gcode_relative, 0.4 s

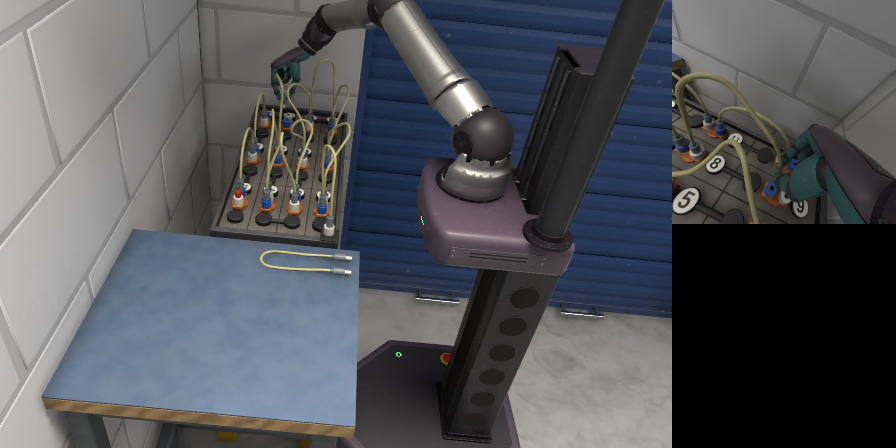R 494 -476 114, -3 28 -96, 100 0 -3, 1, tips 14 36 124, 16 59 125, 7 45 63, -10 43 56, -22 41 50. Base. Camera 344 962 792, -2 -79 -61, -100 -5 9

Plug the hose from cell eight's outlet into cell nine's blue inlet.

G91 G1 X-4.8 Y-4.7 Z-21.0 A0.4 B-1.2 C2.6 S0.0
